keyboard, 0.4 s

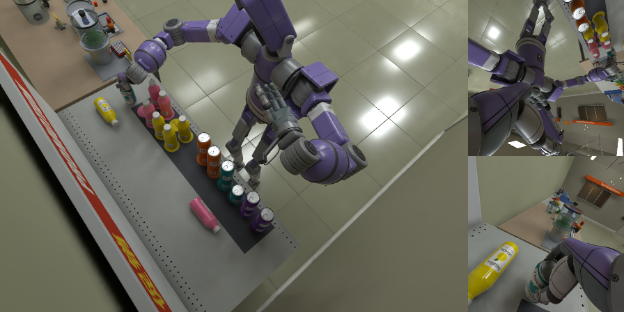R -433 1111 844, -14 99 -10, -60 0 80, 50, tips 15 13 125, 21 78 126, 3 79 125, -13 72 122. L 116 608 484, -51 -35 79, -31 -78 -54, 77, tips 15 -1 125, 21 -92 125, 4 -93 126, -12 -93 122. Base. Camera 1214, 6 90 42, 100 -7 0

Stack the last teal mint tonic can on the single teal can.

R> d16 r37 s43 k3 q8 j2 x14
